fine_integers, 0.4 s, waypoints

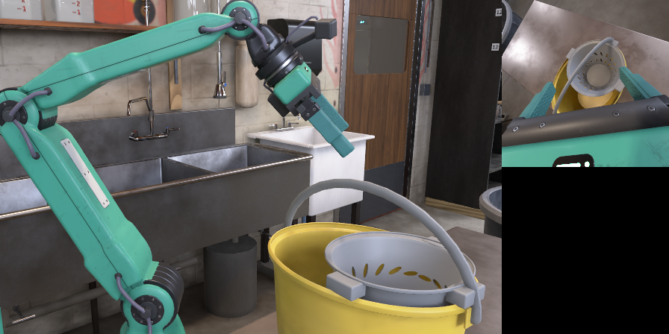R 188 218 481, 44 51 -74, 66 -74 -12, 110. Camera 624 -337 591, -74 64 -22, 66 76 0
18834,21803,48068,-24803,-8824,-8941,11000

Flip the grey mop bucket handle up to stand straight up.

18296,21304,49679,-24448,-8776,-9362,11000
